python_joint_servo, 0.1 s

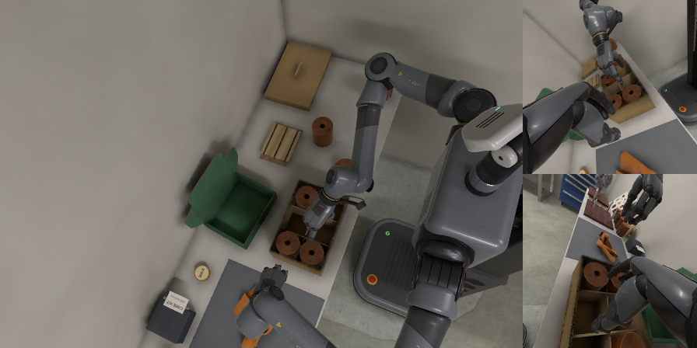R joints 69 38 -90 123 38 -48 52, 388 136 159, -3 4 -100, 44 90 2, 57, tips 17 -4 124, 28 96 125, 6 44 74, -13 40 66. L joints -9 82 13 114 118 -79 -62, 428 364 244, 0 -1 -100, -17 99 -1, 26, tips 16 -25 124, 25 -68 125, 6 -68 125, -13 -40 67. Torso joints 722. Base. Camera 255 445 1468, 27 -29 -92, -91 -39 -14
right.servo_j([1.213, 0.660, -1.570, 2.149, 0.665, -0.841, 0.912])
right.gripper.move(0.057)
right.move_thumb(0.017, -0.004, 0.124)
right.move_index(0.028, 0.096, 0.125)
right.move_middle(0.006, 0.044, 0.074)
right.move_ring(-0.013, 0.040, 0.066)
left.servo_j([-0.163, 1.433, 0.235, 1.998, 2.051, -1.373, -1.075])
left.gripper.move(0.026)
left.move_thumb(0.016, -0.025, 0.124)
left.move_index(0.025, -0.068, 0.125)
left.move_middle(0.006, -0.068, 0.125)
left.move_ring(-0.013, -0.040, 0.067)
torso.move(0.722)
base.move(0.000, 0.000, 0.000)

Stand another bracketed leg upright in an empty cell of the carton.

right.servo_j([1.270, 0.768, -1.609, 2.190, 0.815, -0.699, 0.682])
right.move_thumb(0.016, -0.003, 0.124)
